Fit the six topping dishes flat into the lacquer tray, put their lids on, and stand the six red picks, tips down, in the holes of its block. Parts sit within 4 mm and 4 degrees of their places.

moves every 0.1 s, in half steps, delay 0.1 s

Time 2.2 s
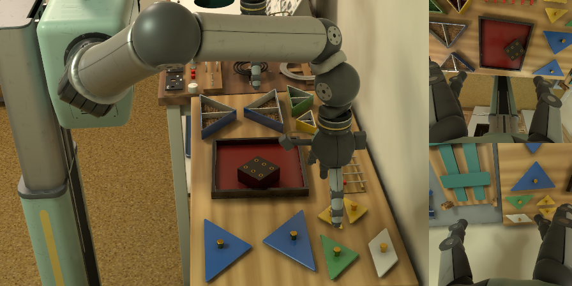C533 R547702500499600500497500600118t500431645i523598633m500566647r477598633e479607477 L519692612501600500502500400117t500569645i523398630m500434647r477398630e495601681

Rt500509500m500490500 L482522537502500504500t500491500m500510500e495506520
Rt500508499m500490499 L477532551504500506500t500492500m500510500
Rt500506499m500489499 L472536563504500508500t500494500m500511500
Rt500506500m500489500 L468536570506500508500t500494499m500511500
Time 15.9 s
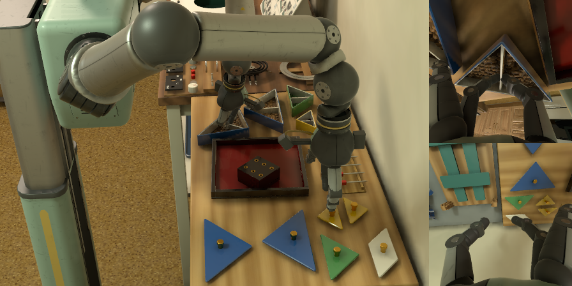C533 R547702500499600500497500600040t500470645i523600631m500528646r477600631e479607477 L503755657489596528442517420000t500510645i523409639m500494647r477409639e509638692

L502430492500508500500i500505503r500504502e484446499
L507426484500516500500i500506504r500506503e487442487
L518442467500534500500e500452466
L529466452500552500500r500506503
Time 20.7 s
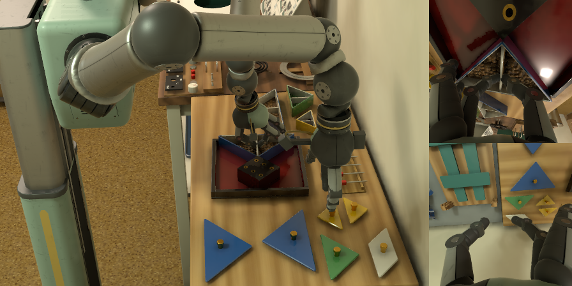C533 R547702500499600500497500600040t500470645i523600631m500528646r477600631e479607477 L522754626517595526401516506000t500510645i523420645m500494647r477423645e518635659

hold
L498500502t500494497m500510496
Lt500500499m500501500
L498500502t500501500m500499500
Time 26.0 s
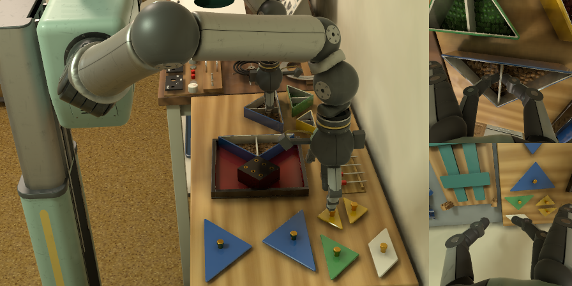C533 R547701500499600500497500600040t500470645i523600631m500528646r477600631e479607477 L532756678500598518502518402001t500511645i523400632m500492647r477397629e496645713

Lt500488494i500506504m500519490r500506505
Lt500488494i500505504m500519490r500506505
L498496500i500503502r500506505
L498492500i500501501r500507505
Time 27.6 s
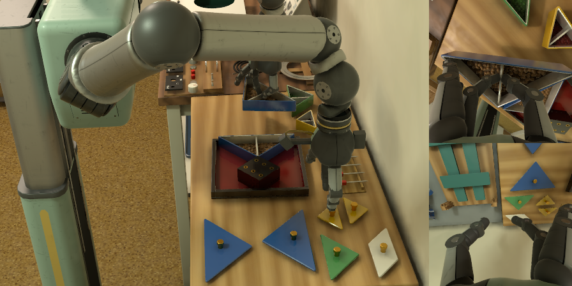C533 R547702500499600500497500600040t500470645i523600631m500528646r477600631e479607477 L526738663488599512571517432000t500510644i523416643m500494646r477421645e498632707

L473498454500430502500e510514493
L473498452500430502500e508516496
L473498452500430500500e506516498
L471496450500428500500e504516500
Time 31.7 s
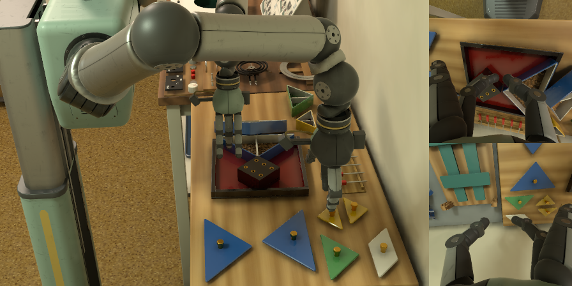C533 R547702500499600500497500600040t500470645i523600631m500528646r477600631e479607477 L503740609500599483502517598017t500518645i523403634m500484647r477403634e512647690

Lt500506500i500495495r500496497
Li500498498
hold
Lr500496496
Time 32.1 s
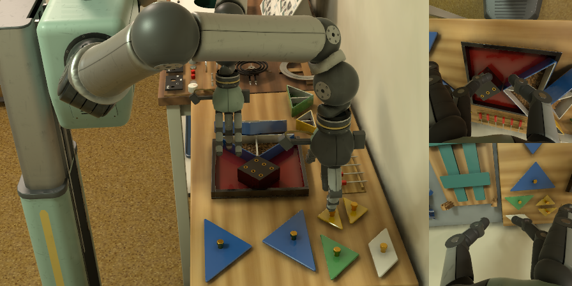C533 R547702500499600500497500600040t500470645i523600631m500528646r477600631e479607477 L503740609500599483502517598029t500524645i523397629m500477647r477401632e512647690

Lr500496496
hold
Lr500498498
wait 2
L498490506498504500500r500497498
L501480512496512498500
L506476528494526498500r500496496
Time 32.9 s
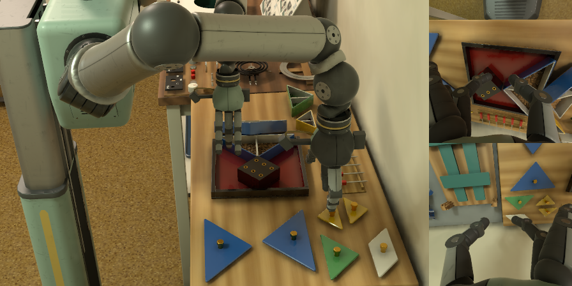C533 R547702500499600500497500600040t500470645i523600631m500528646r477600631e479607477 L504738610499598482507518598029t500524645i523397629m500477647r477401632e511646693

L512476543492542498500r500496497
L519484557486554493500
L522494565482564491500e433506588
L520500567482566491500e434506576
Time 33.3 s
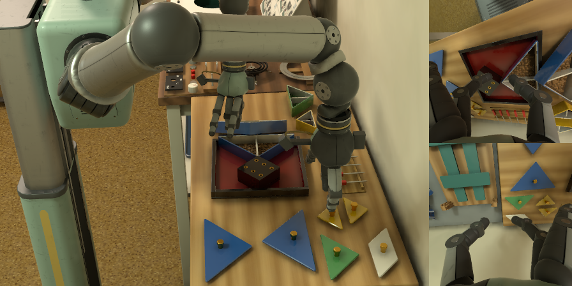C533 R547702500499600500497500600040t500470645i523600631m500528646r477600631e479607477 L508735621495596474544526586029t500524645i523397629m500477647r477398629e499646710

L522500565483566489500
L522500563481564487500
L524500563481564485500
L522500567479564483500
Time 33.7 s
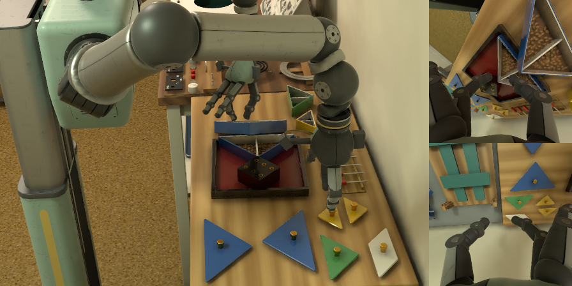C533 R547701500499600500497500600040t500470645i523600631m500528646r477600631e479607477 L513735636488593465581530551029t500524645i523397629m500477647r477398629e485649723

L522500567479564483500
L522500565477562481500e467498520
L521504559477558481500
L517520549481546481500
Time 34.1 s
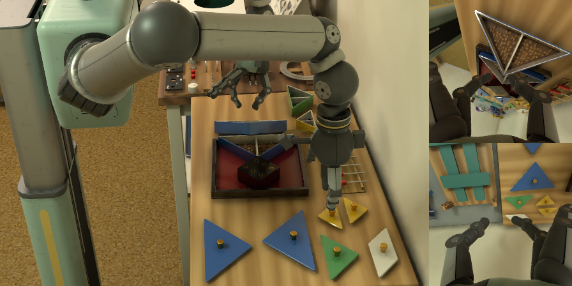C533 R547701500499600500497500600040t500470645i523600631m500528646r477600631e479607477 L518735650482588456597522504029t500524645i523397629m500477647r477398629e476649729

L512534537487534485500
L505542518494520492500
L502544506
L500534500
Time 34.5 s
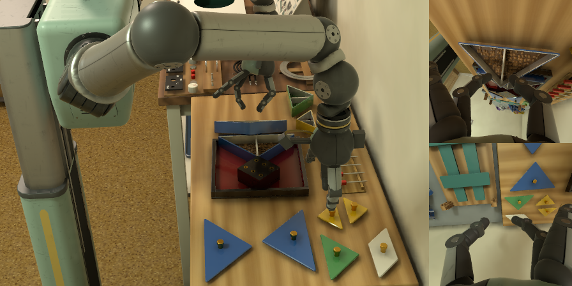C533 R547701500499600500497500600040t500470645i523600631m500528646r477600631e479607477 L520745655480587454598515486029t500524645i523397629m500477647r477398629e477652728

L498516500500500500500
hold
L496500500
L498500498
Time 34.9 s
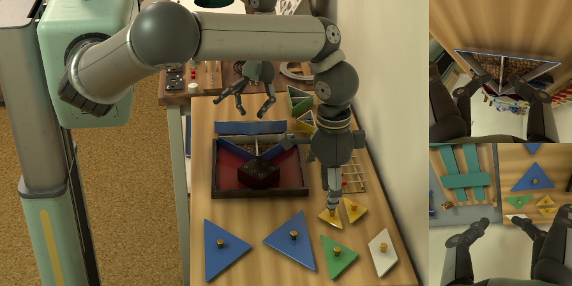C533 R547701500499600500497500600040t500470645i523600631m500528646r477600631e479607477 L519747655480586454598515486029t500524645i523397629m500477647r477398629e477653728

hold
hold
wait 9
L496500500t500496500m500505500
L494504498500498498500t500495500m500506500
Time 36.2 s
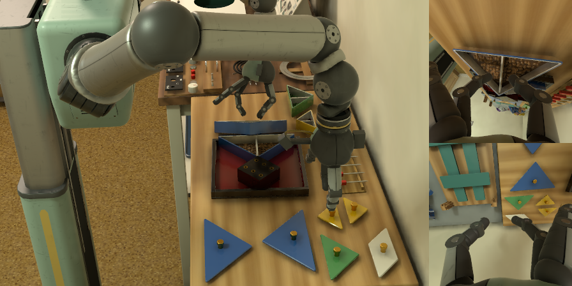C533 R547701500499600500497500600040t500470645i523600631m500528646r477600631e479607477 L520747655480587454598515486029t500524645i523397629m500477647r477398629e478654728

L492512496t500495500m500506500
L492518494t500495500m500506500
L494522492t500495500m500506500
L497522490t500495500m500506500
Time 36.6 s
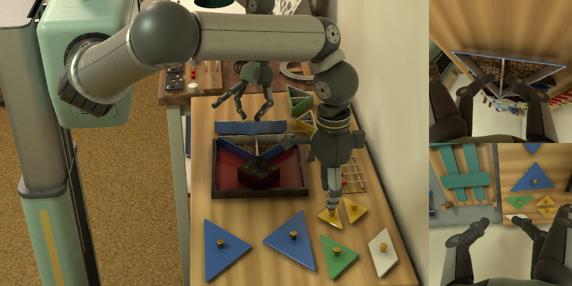C533 R547701500499600500497500600040t500470645i523600631m500528646r477600631e479607477 L518750654481587454598515487016t500518645i523397629m500484647r477398629e478655728

L499516490t500495500m500506499
L498508494t500495500m500506499
L498502498t500495500m500506500
Lt500495500m500505500
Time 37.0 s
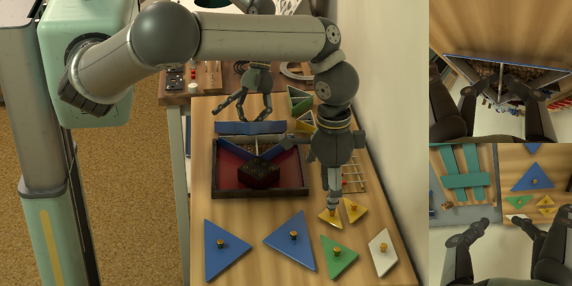C533 R547702500499600500497500600040t500470645i523600631m500528646r477600631e479607477 L518754652481587454598515487004t500513645i523397629m500491647r477398629e479656727

Lt500495500m500500499
Lt500497499m500507497
Lt500490495i500505504m500517491r500504504
Lt500484491i500506505m500527485r500506505
Lt500483490i500506505m500528483r500506505
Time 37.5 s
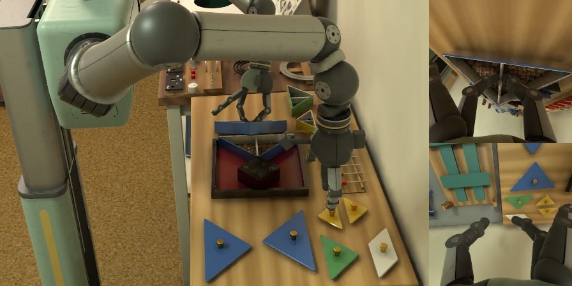C533 R547701500499600500497500600040t500470645i523600631m500528646r477600631e479607477 L519754652481587454598515487000t500510645i523400631m500493646r477399631e479657727

Lt500483491i500506505m500528484r500506505
L498498500i500506505r500506505
Li500507505r500507505
Li500507504
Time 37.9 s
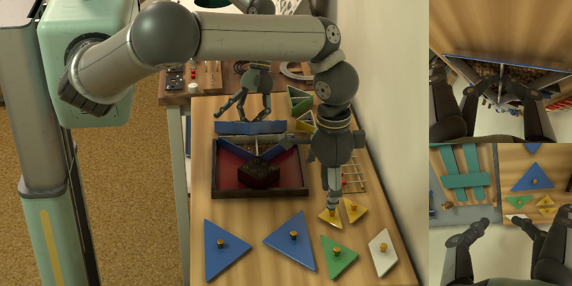C533 R547701500499600500497500600040t500470645i523600631m500528646r477600631e479607477 L518754652481587454598515487000t500509644i523406637m500494646r477406637e479657727

Li500506504
L498496500i500507504r500504502
L498494500i500507504r500504503
L498488500i500504502r500505503
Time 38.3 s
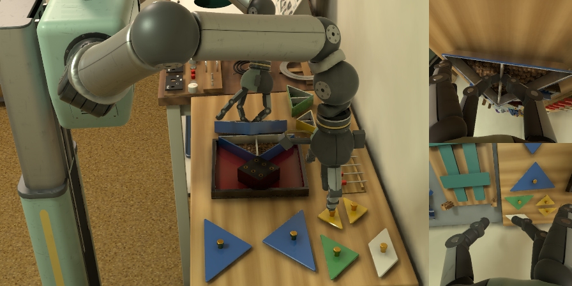C533 R547701500499600500497500600040t500470645i523600631m500528646r477600631e479607477 L518754652481587454598515487000t500509644i523415642m500494646r477412641e479656727

L498482500i500503502
L498480500i500503501r500500499
L498482500r500500499
L498486500502498500500i500501500r500502501
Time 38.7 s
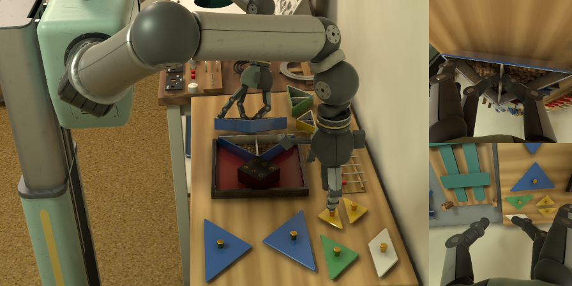C533 R547701500499600500497500600040t500470645i523600631m500528646r477600631e479607477 L518751652481587454598515487000t500509644i523420644m500494646r477416642e478655728

L496488500502494502500i500502501r500505503
L494480498506482508500
L492470498511470515500e500484500
L490474493515458521500e504486498
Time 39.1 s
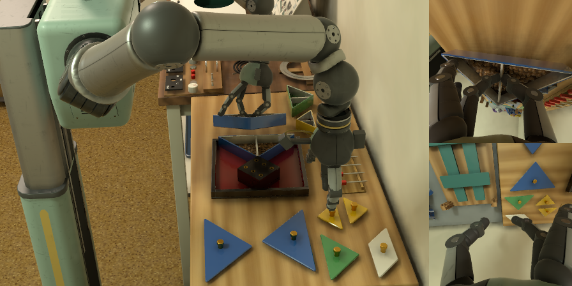C533 R547701500499600500497500600040t500470645i523600631m500528646r477600631e479607477 L518747652482588455598519497000t500509644i523422645m500494646r477420645e477654728

L487484487519446523500e504496496
L482490471521440523500e512498493
L476488455521438521500
L472490434521438519500
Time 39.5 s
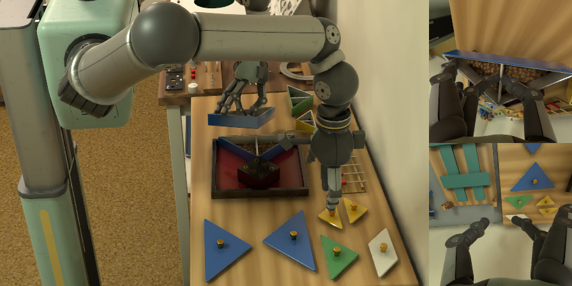C533 R547701500499600500497500600040t500470645i523600631m500528646r477600631e479607477 L515744648484591461586532539000t500509644i523422645m500494646r477421645e479653727

L467492418521436519500
L467492412521434515500
L467494410521434511500e580492430
L469494410520434509500e587486413
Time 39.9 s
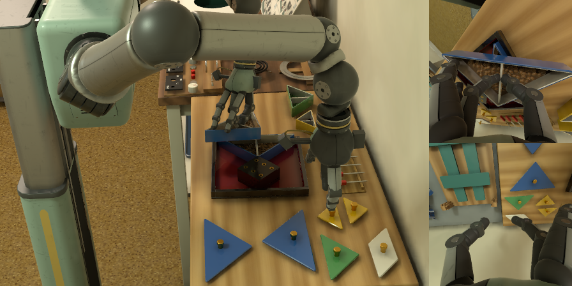C533 R547702500499600500497500600040t500470645i523600631m500528646r477600631e479607477 L509743630491595470552531580000t500509644i523422645m500494646r477421645e494652716

L471494412520434507500
L476496425516444505500
L481496441512456503500
L488496465508472500500
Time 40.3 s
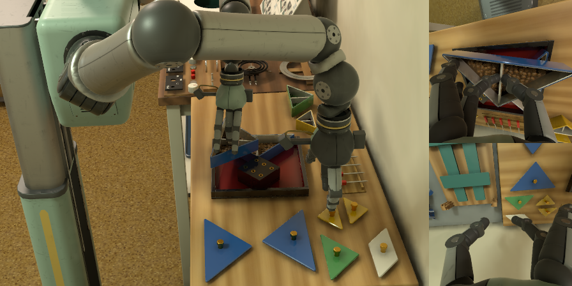C533 R547702500499600500497500600040t500470645i523600631m500528646r477600631e479607477 L504743612498598480512520597000t500509644i523422645m500494646r477421645e510651694

L495496488504488500500
L496496500500496500500
hold
hold
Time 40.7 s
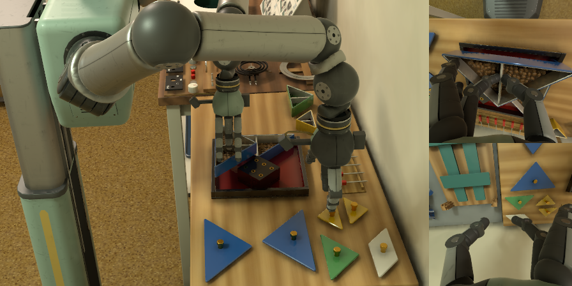C533 R547702500499600500497500600040t500470645i523600631m500528646r477600631e479606477 L503742608500598482503518598000t500509644i523422645m500494646r477421645e512650690

L498498502
hold
hold
hold
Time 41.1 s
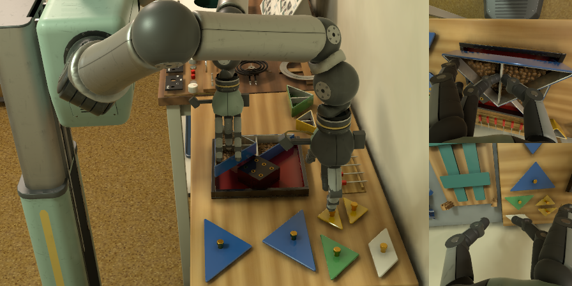C533 R547702500499600500497500600040t500470645i523600631m500528646r477600631e479606477 L503742608500598482503518598000t500509644i523422645m500494646r477421645e512650691

hold
hold
hold
L498498504
hold
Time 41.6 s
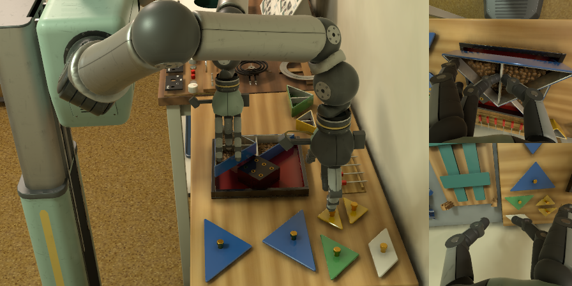C533 R547702500499600500497500600040t500470645i523600631m500528646r477600631e479606476 L503743609500598482503518598000t500509644i523422645m500494646r477421645e512651691

hold
hold
hold
hold
hold
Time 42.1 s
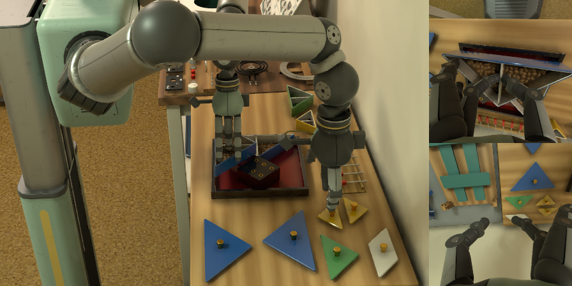C533 R547702500499600500497500600040t500470645i523600631m500528646r477600631e479606476 L503743609500598482503518598000t500509644i523422645m500494646r477421645e512651691

hold
L500498502502500498500
L500502502502498498500
L500506500500498498500
L498512500
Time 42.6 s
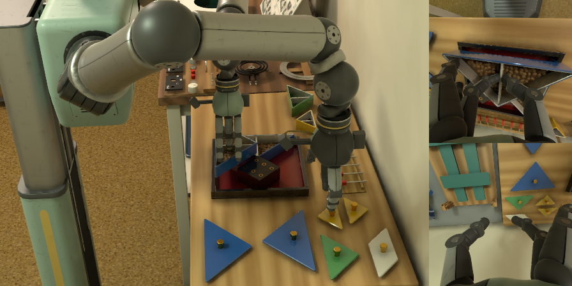C533 R547702500499600500497500600040t500470645i523600631m500528646r477600631e479606477 L503743609501599483502517599000t500509644i523422645m500494646r477421645e513651690

L498518502500500498500
L498522502
L498522502
L498522502
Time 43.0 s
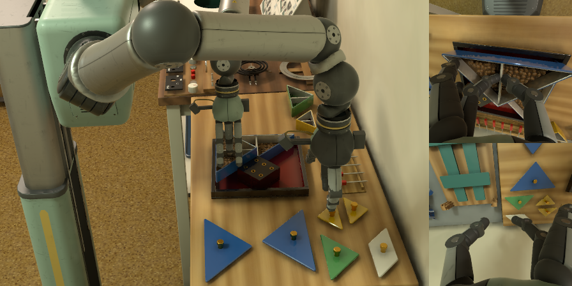C533 R547702500499600500497500600040t500470645i523600631m500528646r477600631e479606477 L504748609502599483502517599000t500509644i523422645m500494646r477421645e513655689

L498522502
L498520502
L498518502
L498510502
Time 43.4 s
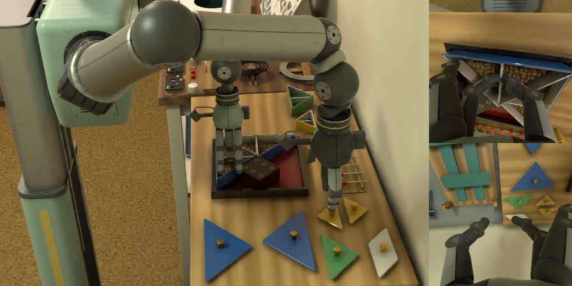C533 R547702500499600500497500600040t500470645i523600631m500528646r477600631e479606476 L504753609501599483502517599000t500509644i523422645m500494646r477421645e513659689

L498504502
hold
hold
hold
